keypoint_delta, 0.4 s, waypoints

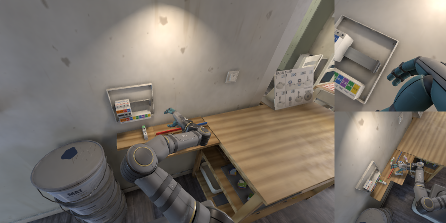R 2 489 549, -62 61 49, -23 -74 64, 58, tips 13 4 104, 17 75 105, 3 75 105. Base. Head -17 38. Camera 1526, 0 62 78, 100 0 0

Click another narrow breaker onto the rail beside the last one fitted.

R599528548542528387528594438t500500500i500500500m500500500 B500500500 E501500
